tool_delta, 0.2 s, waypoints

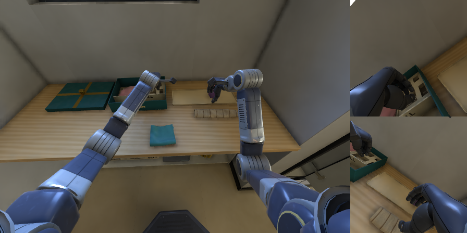R 183 421 521, -12 98 16, -11 -18 98, 50, tips 15 14 125, 21 79 125, 4 80 125, -13 79 122, -27 82 109. L -100 462 653, -2 94 34, 4 34 -94, 3, tips 15 -38 125, 21 -56 125, 4 -56 125, -12 -56 122, -27 -58 109. Base. Camera 1414, 0 74 67, 100 0 0

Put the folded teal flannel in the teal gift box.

R481500518507496505501t500500500i500500500m500500500r500500500l500500500 L500500500500500500501i500500500m500500500r500500500l500500500 B500500500
